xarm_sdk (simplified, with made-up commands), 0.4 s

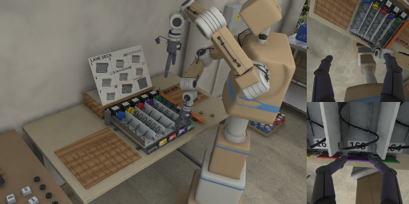R 299 -37 39, 4 4 -100, -50 -87 -5, 50, tips 0 -34 146, 0 33 146. L 394 113 495, 0 0 -100, 0 -100 0, 126, tips 0 75 146, 0 -74 147. Base. Camera 166 1331 1105, 19 -81 -55, -95 -29 9
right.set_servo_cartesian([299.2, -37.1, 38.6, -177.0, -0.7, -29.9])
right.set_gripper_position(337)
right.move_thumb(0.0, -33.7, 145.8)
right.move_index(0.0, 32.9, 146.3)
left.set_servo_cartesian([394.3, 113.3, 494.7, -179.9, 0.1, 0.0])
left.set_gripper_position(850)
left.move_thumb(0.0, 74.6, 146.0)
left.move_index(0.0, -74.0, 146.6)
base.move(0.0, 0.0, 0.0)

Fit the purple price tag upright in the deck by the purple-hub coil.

right.set_servo_cartesian([298.6, -33.6, 31.1, -179.9, -1.1, -29.8])
right.set_gripper_position(237)
right.move_thumb(0.0, -15.8, 141.7)
right.move_index(0.0, 8.4, 139.8)
left.set_servo_cartesian([393.8, 113.1, 494.9, -180.0, 0.1, 0.0])
base.move(-0.2, -0.2, 0.0)
